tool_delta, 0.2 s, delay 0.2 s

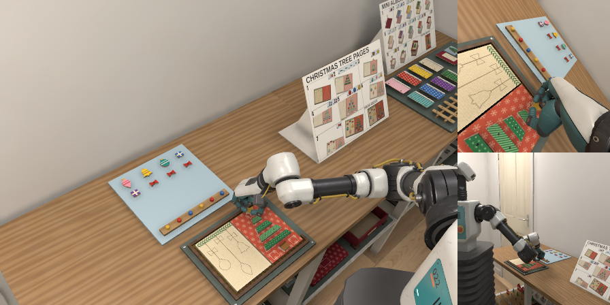R 148 976 733, 19 97 -11, -84 22 50, 4, tips 18 33 106, 18 59 108, 6 45 63, -11 42 56, -22 42 51. Base. Camera 1008, 6 71 70, 100 -9 0

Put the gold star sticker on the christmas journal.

R501502511500500500496t500501499i501498499m500499501r500500500l501499500 B500500500
